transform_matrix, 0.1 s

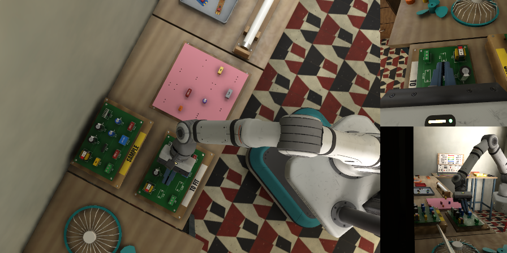R 379 552 63, -32 69 -64, 91 42 0, 4. Camera 373 453 1430, 7 -5 -100, -61 -79 0
matrix: -0.270 0.907 -0.324 0.379 0.583 0.422 0.694 0.552 0.766 -0.001 -0.643 0.063; gripper: 0.004

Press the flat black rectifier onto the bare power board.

matrix: -0.269 0.907 -0.323 0.378 0.582 0.421 0.696 0.554 0.767 0.000 -0.641 0.043; gripper: 0.000
